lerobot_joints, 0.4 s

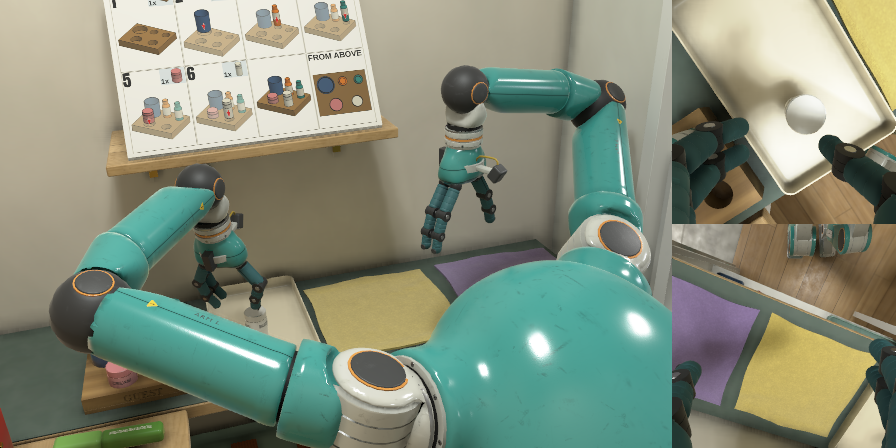R joints 152 85 -73 129 134 -101 -8, 323 -184 224, 0 0 -100, 0 100 0, 126, tips 0 -75 146, 12 74 147, -12 74 147. L joints 130 70 -79 99 -72 81 -92, 552 130 123, 11 -21 -97, -87 -49 0, 54, tips 0 36 145, 12 -35 147, -12 -35 146. Torso joints 320. Base. Camera -331 599 703, 71 -56 -42, -64 -77 -6
{"right_j1.pos": 152.1, "right_j2.pos": 84.9, "right_j3.pos": -73.3, "right_j4.pos": 128.5, "right_j5.pos": 133.7, "right_j6.pos": -101.0, "right_j7.pos": -7.9, "right_grip.pos": 100, "right_thumb_x.pos": 0.0, "right_thumb_y.pos": -74.9, "right_thumb_z.pos": 145.6, "right_index_x.pos": 11.5, "right_index_y.pos": 73.6, "right_index_z.pos": 146.7, "right_middle_x.pos": -11.5, "right_middle_y.pos": 73.6, "right_middle_z.pos": 146.7, "left_j1.pos": 130.4, "left_j2.pos": 69.9, "left_j3.pos": -79.3, "left_j4.pos": 99.4, "left_j5.pos": -72.3, "left_j6.pos": 80.9, "left_j7.pos": -91.8, "left_grip.pos": 43, "left_thumb_x.pos": 0.0, "left_thumb_y.pos": 35.9, "left_thumb_z.pos": 145.4, "left_index_x.pos": 11.5, "left_index_y.pos": -35.1, "left_index_z.pos": 146.6, "left_middle_x.pos": -11.5, "left_middle_y.pos": -35.0, "left_middle_z.pos": 146.4, "t1.pos": 319.9, "forward.pos": 0.0, "left.pos": 0.0, "turn_left.pos": 0.0}

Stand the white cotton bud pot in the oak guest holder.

{"right_j1.pos": 152.0, "right_j2.pos": 85.0, "right_j3.pos": -73.3, "right_j4.pos": 128.5, "right_j5.pos": 133.7, "right_j6.pos": -101.0, "right_j7.pos": -8.0, "right_grip.pos": 100, "right_thumb_x.pos": 0.0, "right_thumb_y.pos": -74.9, "right_thumb_z.pos": 145.6, "right_index_x.pos": 11.5, "right_index_y.pos": 73.6, "right_index_z.pos": 146.8, "right_middle_x.pos": -11.5, "right_middle_y.pos": 73.6, "right_middle_z.pos": 146.8, "left_j1.pos": 130.6, "left_j2.pos": 66.0, "left_j3.pos": -78.8, "left_j4.pos": 98.3, "left_j5.pos": -71.7, "left_j6.pos": 82.0, "left_j7.pos": -93.3, "left_grip.pos": 44, "left_thumb_x.pos": 0.0, "left_thumb_y.pos": 36.5, "left_thumb_z.pos": 145.4, "left_index_x.pos": 11.5, "left_index_y.pos": -35.4, "left_index_z.pos": 146.6, "left_middle_x.pos": -11.5, "left_middle_y.pos": -35.3, "left_middle_z.pos": 146.4, "t1.pos": 319.9, "forward.pos": 0.0, "left.pos": 0.0, "turn_left.pos": 0.0}
